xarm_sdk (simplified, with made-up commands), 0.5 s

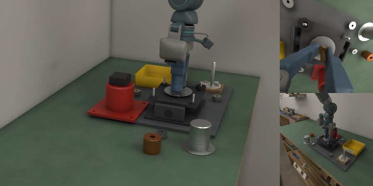R 580 115 82, -4 11 -99, -29 95 12, 23. Camera 40 1086 488, 53 -77 -36, -82 -58 4
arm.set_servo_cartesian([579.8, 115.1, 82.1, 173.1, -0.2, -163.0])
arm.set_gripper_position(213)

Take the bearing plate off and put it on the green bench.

arm.set_servo_cartesian([579.9, 114.9, 130.3, 173.1, -0.1, -163.0])
arm.set_gripper_position(0)
